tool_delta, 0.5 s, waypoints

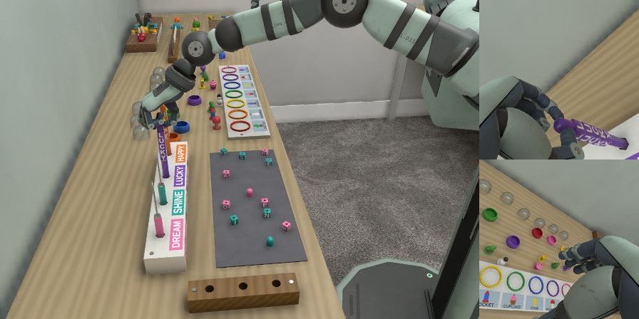R 83 270 1217, 0 100 0, -89 0 46, 81, tips 13 -10 103, 18 89 104, 3 90 105, -11 90 102. L -181 433 792, 0 100 0, 96 0 30, 6, tips 16 -25 89, 15 -51 91, 5 -37 60, -9 -35 53. Base. Camera 600, -1 54 84, 100 1 0

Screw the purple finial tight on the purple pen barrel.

R500500500500500500500 L500500500500500500494t497493499i502508498m500500499r500500500 B500500499
